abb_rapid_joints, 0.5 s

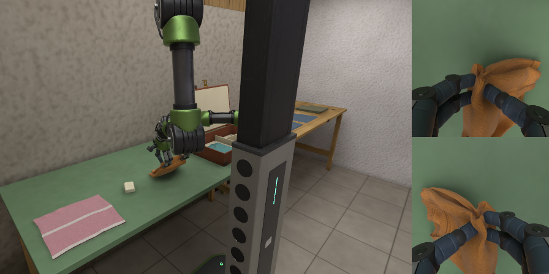R joints -36 -15 101 -25 -52 -134, 379 -40 106, 0 7 -100, -100 -1 -1, 4, tips 0 -10 142, 12 11 145, -12 10 144. L joints -29 -18 103 -20 -50 -141, 379 77 106, -1 -8 -100, 100 1 -1, 5, tips 0 10 143, 12 -12 145, -12 -12 145. Torso joints 820. Base. Camera -518 743 665, 64 -69 -35, -73 -68 2
T_ROB_R: MoveAbsJ [-35.9,-14.9,100.9,-24.6,-52.3,-133.7], vmax, fine, tool0;
T_ROB_R: g_MoveTo 3.6;
T_ROB_R: Set_thumb [0.0,-9.9,142.1];
T_ROB_R: Set_index [11.5,11.4,144.7];
T_ROB_R: Set_middle [-11.5,10.2,144.2];
T_ROB_L: MoveAbsJ [-29.0,-17.6,103.2,-19.9,-49.9,-141.0], vmax, fine, tool0;
T_ROB_L: g_MoveTo 5.3;
T_ROB_L: Set_thumb [0.0,10.5,142.5];
T_ROB_L: Set_index [11.5,-12.2,145.3];
T_ROB_L: Set_middle [-11.5,-11.6,144.7];
Set_torso [820.0];
Set_base [0.0,0.0,0.0];

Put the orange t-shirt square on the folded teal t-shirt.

T_ROB_R: MoveAbsJ [-32.5,-11.6,107.3,-20.1,-60.1,-141.9], vmax, fine, tool0;
T_ROB_R: g_MoveTo 0.0;
T_ROB_R: Set_thumb [0.0,12.5,128.6];
T_ROB_R: Set_index [11.5,-8.9,135.2];
T_ROB_R: Set_middle [-11.5,-7.8,135.5];
T_ROB_L: MoveAbsJ [-25.8,-14.2,109.6,-15.4,-58.3,-148.4], vmax, fine, tool0;
T_ROB_L: g_MoveTo 0.0;
T_ROB_L: Set_thumb [0.0,-13.1,128.8];
T_ROB_L: Set_index [11.5,8.7,135.2];
T_ROB_L: Set_middle [-11.5,7.7,135.7];
Set_base [-0.2,0.2,0.0];
